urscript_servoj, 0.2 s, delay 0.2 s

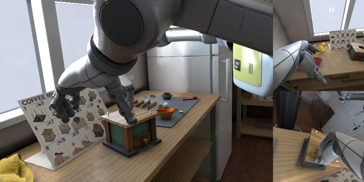R joints 73 67 -90 86 -45 66 82, 558 -241 159, 0 -1 -100, -40 92 -1, 7, tips 15 31 135, 18 60 133, 7 49 67, -11 47 60. L joints 22 80 0 105 110 -67 12, 583 418 342, -9 -50 -86, -94 33 -10, 104, tips 9 10 133, 25 -112 135, 6 -113 135, -11 -113 131. Torso joints 751. Base. Camera 513 846 473, 0 -97 -23, -100 1 -8
servoj([1.2757, 1.1735, -1.5742, 1.5029, -0.7933, 1.1505, 1.4358]) # right
rq_move(238) # right
set_thumb([0.015, 0.031, 0.135]) # right
set_index([0.018, 0.060, 0.133]) # right
set_middle([0.007, 0.049, 0.067]) # right
set_ring([-0.011, 0.047, 0.060]) # right
servoj([0.3878, 1.3939, 0.0068, 1.8343, 1.9279, -1.1696, 0.2156]) # left
rq_move(0) # left
set_thumb([0.009, 0.010, 0.133]) # left
set_index([0.025, -0.112, 0.135]) # left
set_middle([0.006, -0.113, 0.135]) # left
set_ring([-0.011, -0.113, 0.131]) # left
set_torso([0.751])
set_base([0.000, 0.000, 0.0000])

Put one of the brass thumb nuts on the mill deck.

servoj([1.3687, 1.3703, -1.7640, 1.8192, -0.9768, 0.5044, 2.2933]) # right
rq_move(255) # right
set_thumb([0.016, 0.047, 0.130]) # right
set_index([0.019, 0.053, 0.131]) # right
set_middle([0.007, 0.049, 0.068]) # right
servoj([0.3806, 1.3943, 0.0120, 1.8332, 1.9304, -1.1691, 0.2108]) # left
set_torso([0.752])
set_base([0.000, 0.000, -0.0001])
